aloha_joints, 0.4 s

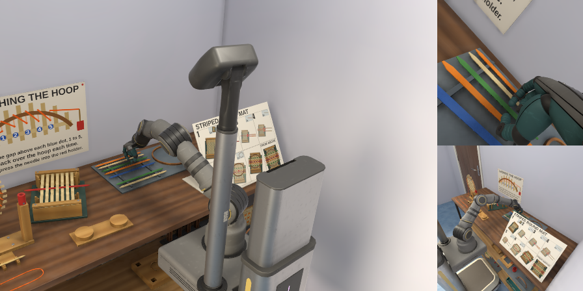R joints -23 48 -40 78 55 33 -37, 650 -13 36, 0 0 -100, 100 0 0, 7, tips 14 25 91, 15 54 92, 5 36 62. Torso joints 447. Base. Camera -763 869 990, 64 -62 -46, -67 -74 8
[-0.403, 0.834, -0.705, 1.358, 0.958, 0.575, -0.643, 0.09, 0.014, 0.025, 0.091, 0.015, 0.054, 0.092, 0.005, 0.036, 0.062, 0.447, 0.000, 0.000, 0.000]

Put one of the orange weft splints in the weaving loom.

[-0.391, 0.856, -0.684, 1.384, 1.037, 0.532, -0.719, 0.09, 0.014, 0.025, 0.091, 0.015, 0.054, 0.092, 0.005, 0.036, 0.062, 0.447, 0.000, 0.000, 0.001]
